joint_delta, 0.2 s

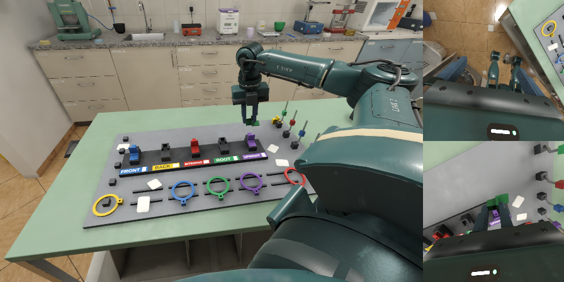R joints 93 81 -92 89 -94 97 50, 401 -528 108, -8 -9 -99, -67 -73 12, 23. L joints 124 52 -94 114 119 -102 65, 362 206 285, 0 0 -100, 0 -100 0, 110. Torso joints 368. Base. Head -43 40. Camera 91 -58 465, 56 -52 -64, -68 -73 0

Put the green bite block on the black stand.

R520484488527518505749478 L502499501497502497499500 T498 B500500500 E501500
